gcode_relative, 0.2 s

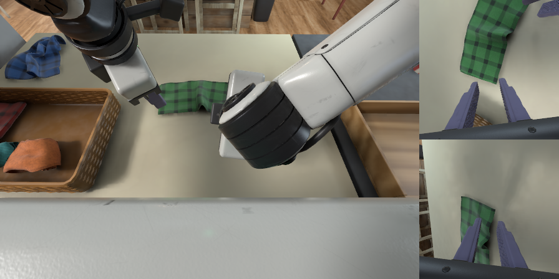R 397 -47 828, 67 0 -74, -74 13 -67, 30. L 414 123 871, 40 1 -92, -81 -47 -35, 40. Base. Head 0 60. Camera 137 0 1144, 50 0 -87, 0 -100 0

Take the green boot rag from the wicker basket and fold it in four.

T1 G91 G1 X-0.6 Y1.4 Z1.1 A-1.3 B-0.3 C1.4 S30.2
T2 G91 G1 X7.5 Y-2.8 Z11.7 A-1.4 B3.8 C5.1 S39.8
